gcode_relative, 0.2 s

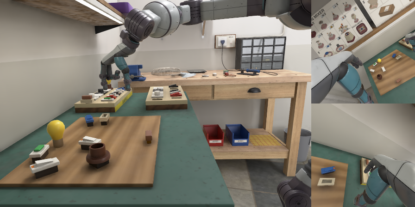R 807 -95 123, -2 1 -100, 92 -40 -2, 60, tips 21 3 153, 21 113 155, 9 55 93. L 610 330 412, 0 0 -100, -100 0 0, 119, tips 22 14 152, 30 -130 154, 6 -130 154. Base. Camera 585 748 261, 8 -97 -24, -100 -7 -4

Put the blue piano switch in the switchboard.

T1 G91 G1 X24.9 Y46.2 Z-4.3 A0.2 B0.0 C-14.0 S60.0
